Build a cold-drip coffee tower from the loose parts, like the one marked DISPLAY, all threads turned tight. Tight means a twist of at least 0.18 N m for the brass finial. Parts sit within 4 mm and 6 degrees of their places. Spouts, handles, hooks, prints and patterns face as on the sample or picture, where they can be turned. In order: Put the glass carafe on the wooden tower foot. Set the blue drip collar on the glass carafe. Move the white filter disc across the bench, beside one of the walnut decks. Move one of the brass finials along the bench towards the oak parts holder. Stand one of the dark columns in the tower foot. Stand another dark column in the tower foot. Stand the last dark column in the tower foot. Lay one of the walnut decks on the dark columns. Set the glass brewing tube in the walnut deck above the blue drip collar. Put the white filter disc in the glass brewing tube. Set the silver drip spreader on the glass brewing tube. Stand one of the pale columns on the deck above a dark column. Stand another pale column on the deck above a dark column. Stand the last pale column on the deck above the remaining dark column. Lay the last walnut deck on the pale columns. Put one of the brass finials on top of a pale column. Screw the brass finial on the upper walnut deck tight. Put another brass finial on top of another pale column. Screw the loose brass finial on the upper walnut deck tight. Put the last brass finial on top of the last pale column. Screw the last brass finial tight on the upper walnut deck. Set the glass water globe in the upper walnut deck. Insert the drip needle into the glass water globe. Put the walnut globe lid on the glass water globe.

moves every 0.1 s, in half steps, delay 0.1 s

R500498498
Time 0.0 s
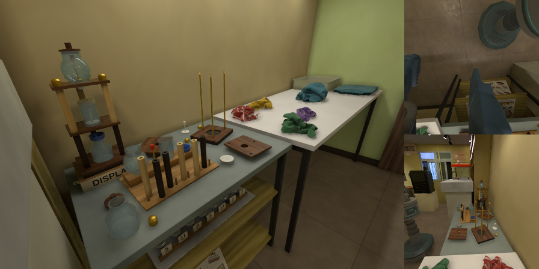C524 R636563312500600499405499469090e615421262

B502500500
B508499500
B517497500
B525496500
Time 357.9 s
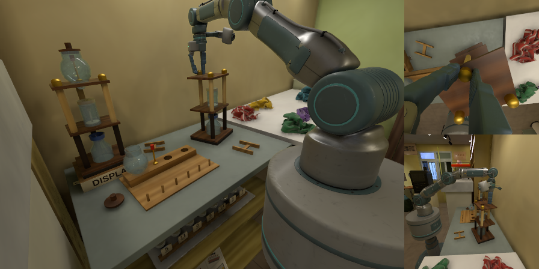C524 R497529506502600499596498528026e538473422

R502496491502558500500
R501496487502584500500
R499496486502602500500
R497496486500610500500
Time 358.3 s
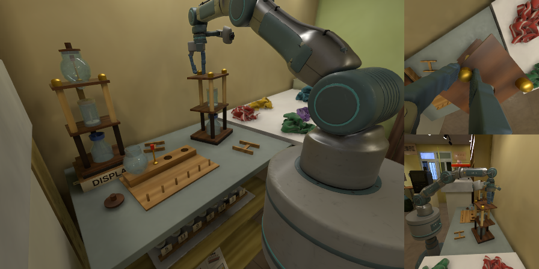C524 R497529505502600499598498481026e539471420

R495496487500612500500
R493496489502612500500
R492496492502606500500
R492496494500580502500
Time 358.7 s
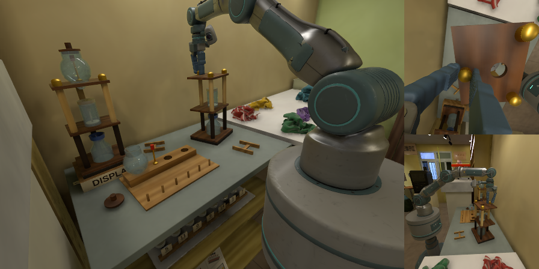C524 R496529503503600499560498420026e538469419

R495496497500552502500
R497496497500538502500
R498496499502536500500
R498496499502536500500
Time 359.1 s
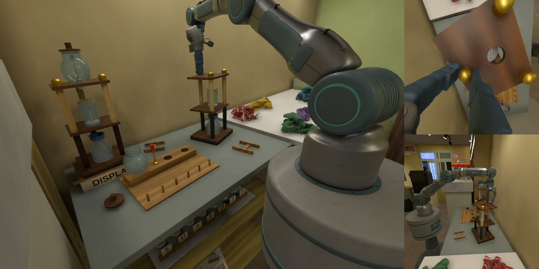C524 R495529502503600498514498401026e537469419

R496496499502542501500
R494496499502568501500
R492496502502594500500
R491498504502608500500
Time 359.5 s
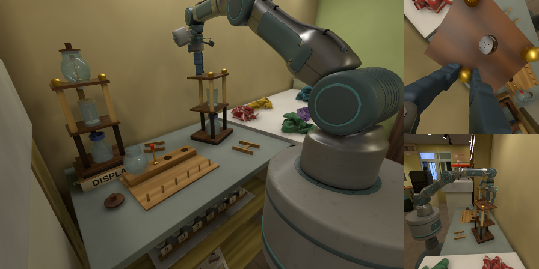C524 R493529502503600498472499404026e537470419

R491498506504610501500
R494498508506610501500
R496498509504608499500
R500498508504594499500
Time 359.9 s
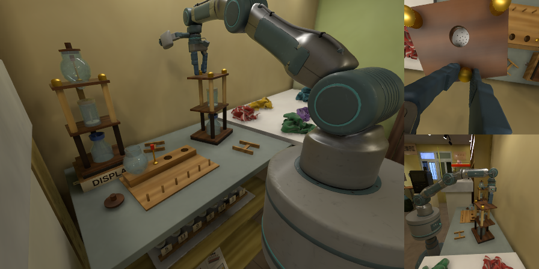C524 R491529503503600498416501446026e535475421

R501498506504572499510
R503498503504540499508
hold
hold
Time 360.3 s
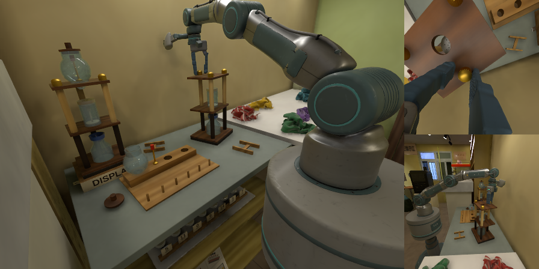C524 R491529505502600498400502498034e534479424

R503496495500494500500
R500496492500472500500
R499498488500444500500
R502498483499416502500
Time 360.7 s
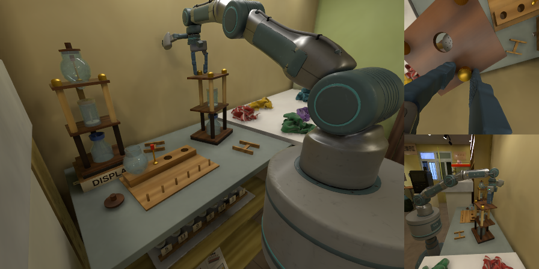C524 R490529505503600498401502490034e534479423

R508498484499398502500
R513496486498390500500
R515496486498388500500
R516498490498388500500
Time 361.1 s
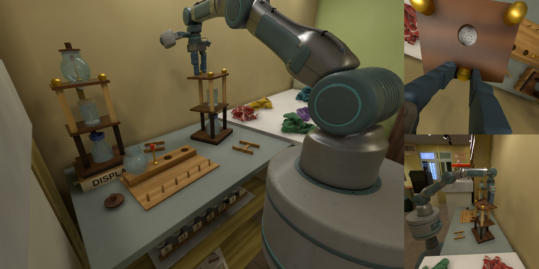C524 R491529502503600499439501421034e535472420

R518498491498390500500
R517498496498390500500
R518496498498388500500
R517496502498388500500
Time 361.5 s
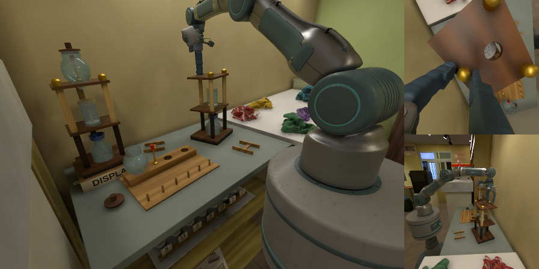C524 R494529501502600499507499400034e538468417

R516498504498390499500
R514500507498390499500
R511498510498388500500
R509496512500388500500
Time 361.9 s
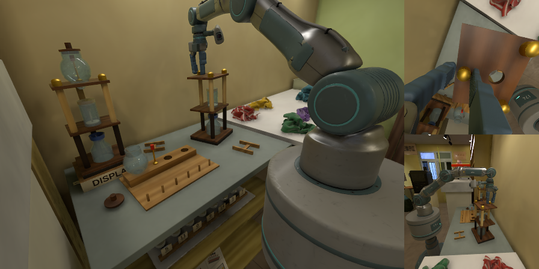C524 R497529503502600498584497446034e539468418

R507498513500392500500
R500498508500408500500
R495498505500428500488
R494498499500460500500
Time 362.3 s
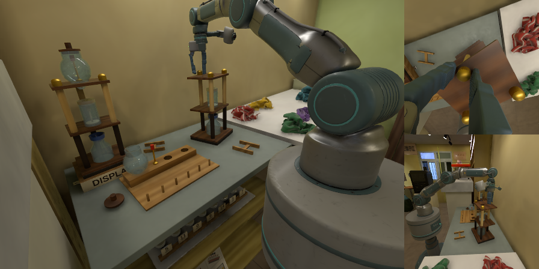C524 R498529506502600498599499517034e539472421

hold
hold
hold
hold
R501498494502528500500
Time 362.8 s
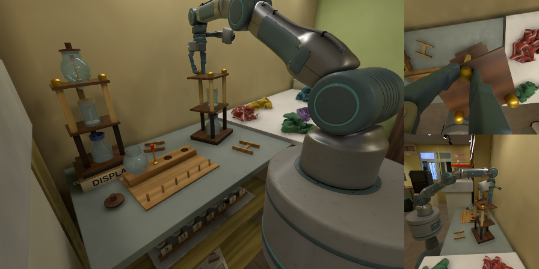C524 R497529506502600498596498528026e538474422

R502498491502558500500
R501498487502584500500
R499498486502602500500
R497496486502612500500
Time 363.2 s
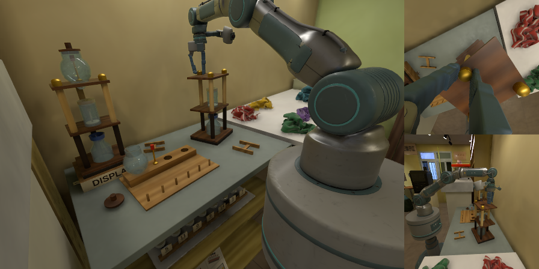C524 R497529505502600499600498491026e538471420

R495496487500612500500
R493496489500612502500
R492496492502608501500
R492498494502582500500
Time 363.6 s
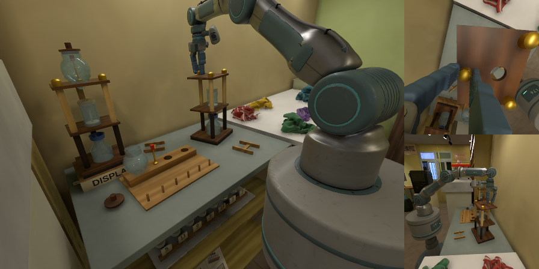C524 R496529503503600499561497421026e538469419

R493498496500554500500
R493498498500540502500
R501498498500498500500
hold
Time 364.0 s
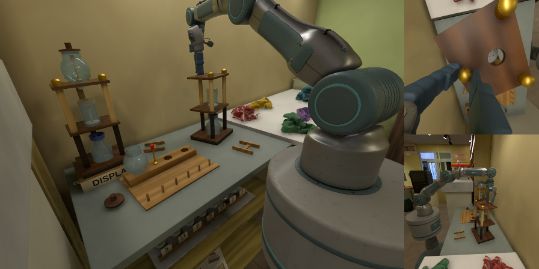C524 R495529502503600498522498403025e537470419

hold
hold
hold
R503498497502500500490
hold
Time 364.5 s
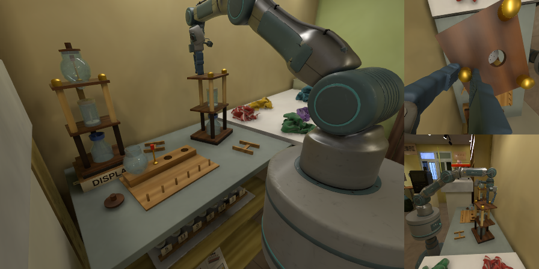C524 R495529502504600498527497404025e537470419

hold
hold
hold
R503496497500502502500
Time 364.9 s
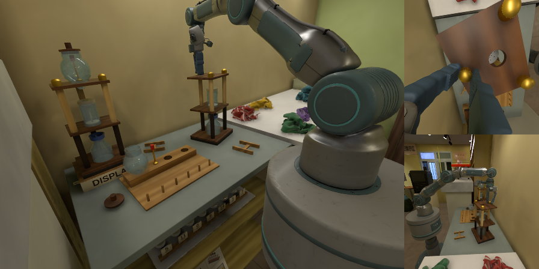C524 R495529502504600498527497404024e537470419

R503496497500506502500
R503496497500508500500
hold
R503496497500506500500
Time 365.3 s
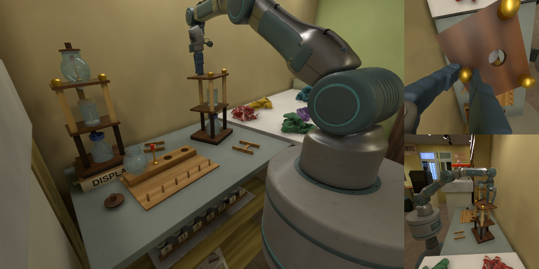C524 R495529502503600498525498403024e537469419

hold
hold
R503496497500502500512
hold
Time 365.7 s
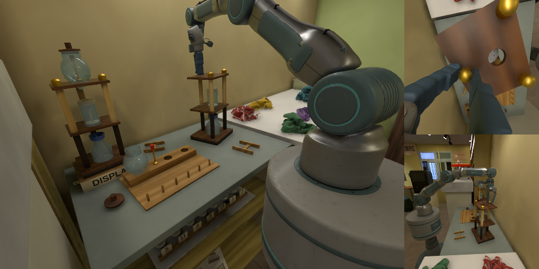C524 R495529502503600498523498403024e537470419

hold
R503498497
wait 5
R502500500
hold
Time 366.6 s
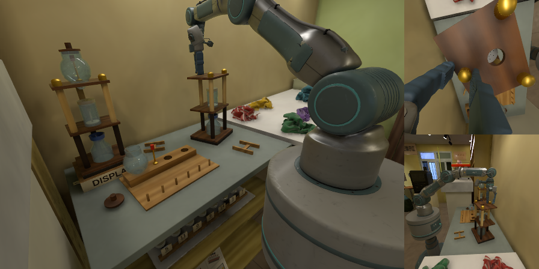C524 R495529502504600498522498402036e537469419

hold
R503488497
R503476495
R502458493
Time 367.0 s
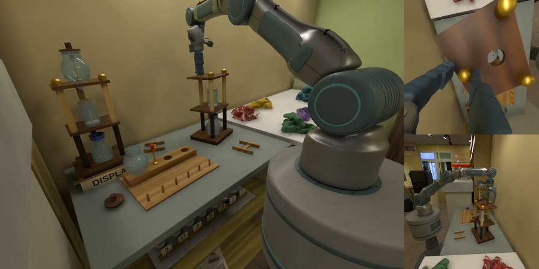C524 R495529502504600498522497402036e537470419

R500452490502498500500
R486468475503492497500
R468490454503484495500
R447508427499482494500
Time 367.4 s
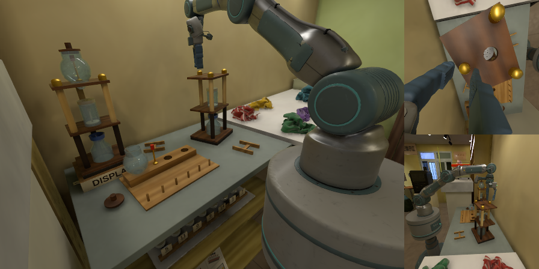C524 R494521500504600499524498403036e537468417

R434520407497480495500
R429532396493480496500
R432538389491482496534
R435544388491484496500
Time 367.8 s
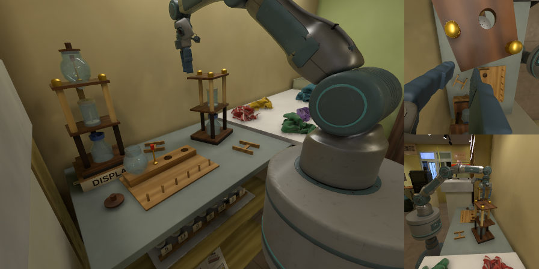C524 R481525482509600498538495408036e531460406

R437548388493484496500
R442550389493484498500
R444552388491486498500
R446554390492486500500
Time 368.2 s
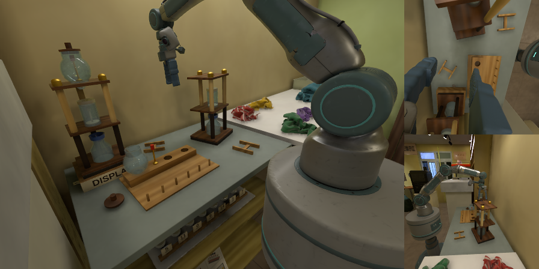C524 R467536458513599495549489413070e525455395

R444556388494486501500
R446554388497486503500
R448554387497484503500
R449554387497484505500
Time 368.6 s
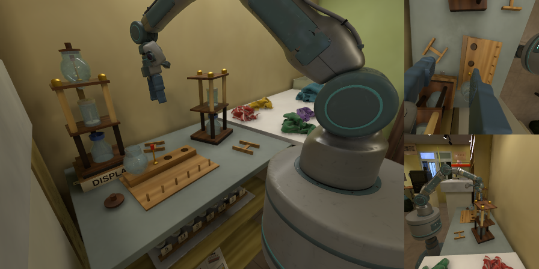C524 R456547438514599492556486419070e519454386

R448556389498486507500
R451558393498486509500
R457558399500486508500
R465552416500486508500
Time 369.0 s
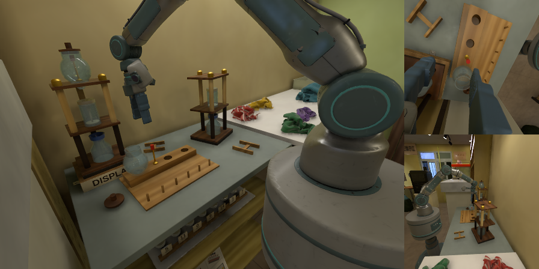C524 R443561411511599493567487427070e513455377

R474544436502488508500
R487534462501492506500
R495522481501496506500
R501510494
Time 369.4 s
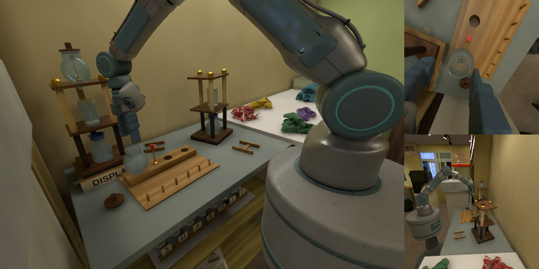C524 R437572397507600496573492433070e508456371

R501500498
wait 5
R502496500
hold
hold
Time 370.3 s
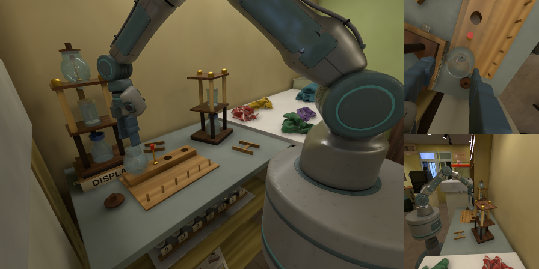C524 R436573396506600496574493433070e508457371

R504496499
hold
R504500499
R503514497500498500500
R503532495
R505542495
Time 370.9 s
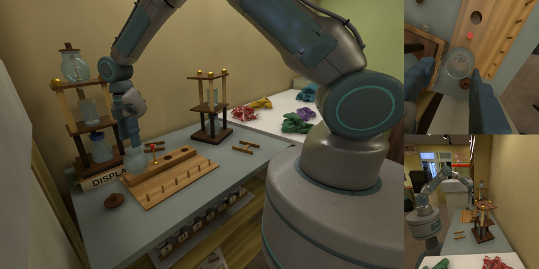C524 R437574396506600496574493433070e508457371

R505544497
R503532497500500500500
R503520497498500500497
R500506500
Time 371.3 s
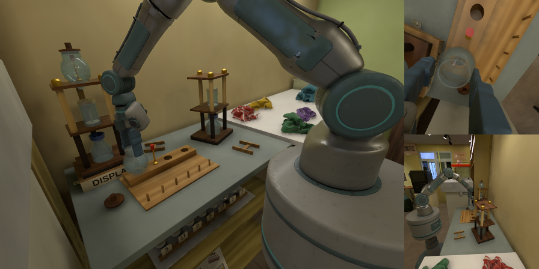C524 R437584396506600495575492434070e504461372

R501500504500500500500
R500498502
hold
hold
R502496500500500500480
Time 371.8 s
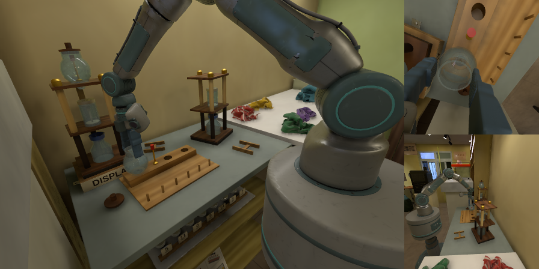C524 R437585396506600495575492434067e503462373

hold
hold
hold
hold
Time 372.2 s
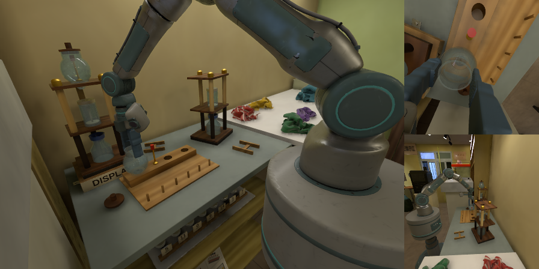C524 R437585396506600495575492434060e503462373

hold
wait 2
R501478498
R501456498
R502436500500502502500
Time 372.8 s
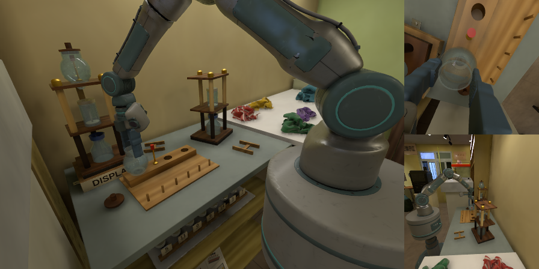C524 R437585396507600495575492434060e504461372

R505424505499504502500
R513406519497506503500
R524392539497510503500
R538388561498516500500
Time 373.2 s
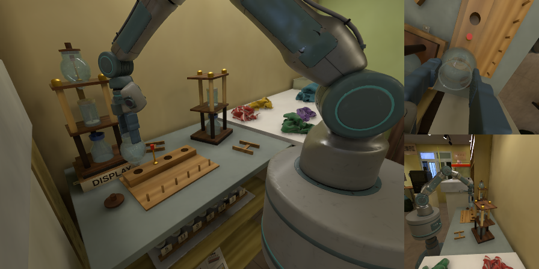C524 R437569398505600493573491432060e510455372

R549394572498518499500
R557402581499520496500
R564408585501520496500
R567412589503520497500
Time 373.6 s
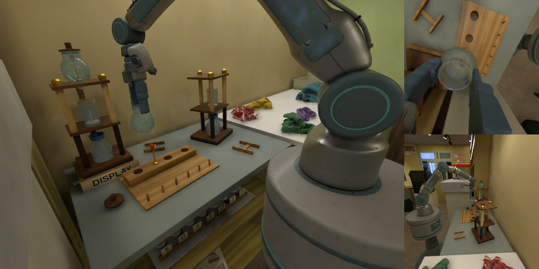C524 R445549410505599490565490425060e521447375

R569412588503522497500
R569414588501522498500
R571416588502522500500
R573418589504522499500
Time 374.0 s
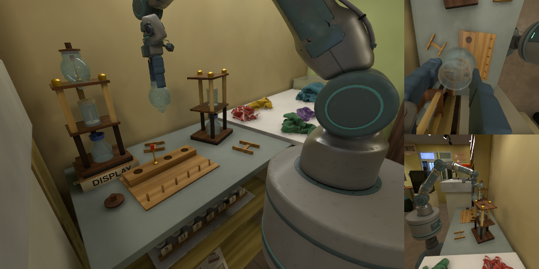C524 R460528432505599490550489414060e531444381

R575418589504522501500
R577420588504522501500
R579422588505524503500
R582430589507524502500
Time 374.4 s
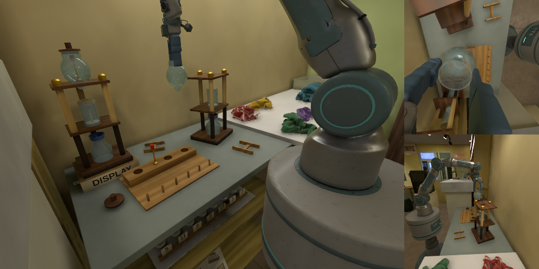C524 R476511451503600491535490407060e538443386

R584440591506524501500
R587456594504526501500
R587474596504528499500
R581490585501526498500
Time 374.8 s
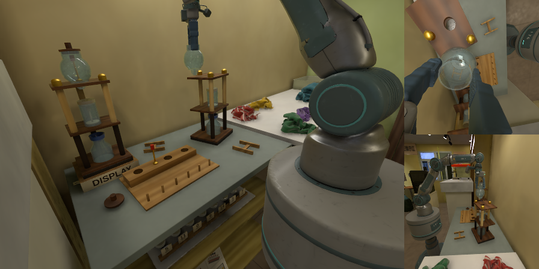C524 R491500468501600493520493402060e544445395

R566500568500524498500
R546504546500520498500
R529504528500516498500
R515502509
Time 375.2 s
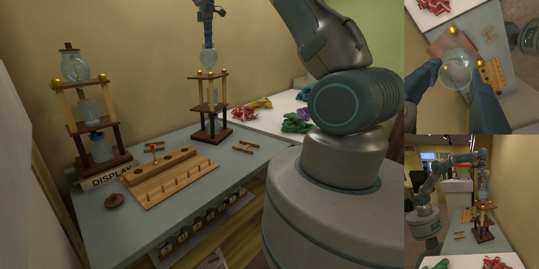C524 R507499487500600492499492400060e547452406

R504500501500502500500
hold
hold
hold
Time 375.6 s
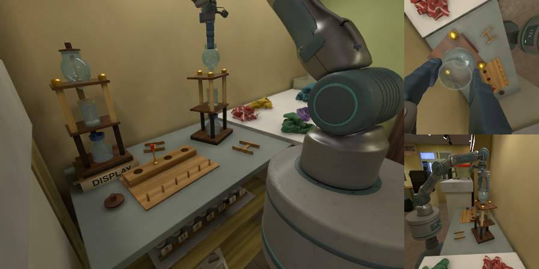C524 R509499488500600492495492400060e547454408

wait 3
R503496495
hold
R501496496
hold
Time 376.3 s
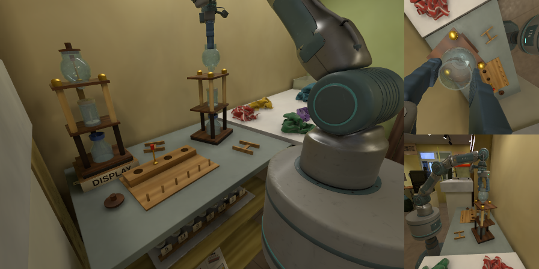C524 R509499488500600492496492400060e548453408

hold
hold
R501498498
R501502498501500498500
R501504498
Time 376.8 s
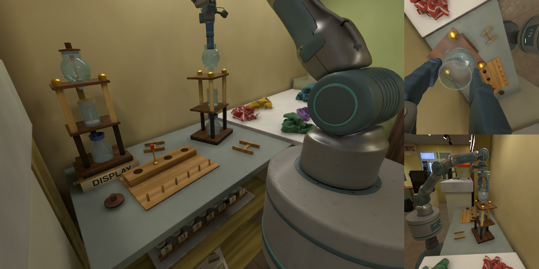C524 R509499488500600492496492400060e547453408

R501504498501500498500
R503504497
R503504495500500498500
R503506495500500498500
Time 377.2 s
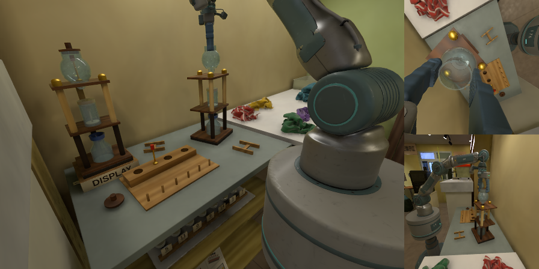C524 R509501488502600493495493400060e547453408

R501508498
R501508498
R501506498
R501506498
